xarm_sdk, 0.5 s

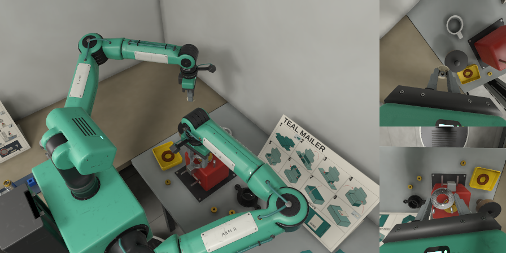R 431 -6 199, -1 0 -100, -20 98 0, 56. L 598 259 220, 1 0 -100, -70 -71 -1, 22. Base. Camera 62 -536 1142, 36 55 -76, 80 -59 -5
right.set_servo_cartesian([431.2, -6.1, 198.7, -179.9, -0.5, -168.8])
right.set_gripper_position(435)
left.set_servo_cartesian([598.1, 259.1, 220.5, -179.7, -0.2, -44.6])
left.set_gripper_position(169)
base.move(0.0, 0.0, 0.0)

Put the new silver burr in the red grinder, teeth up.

right.set_servo_cartesian([488.2, 24.3, 180.1, -179.9, -0.1, -165.0])
right.set_gripper_position(359)
left.set_servo_cartesian([598.2, 259.4, 220.2, -179.7, -0.2, -44.6])
left.set_gripper_position(132)
base.move(0.0, 0.2, 0.0)
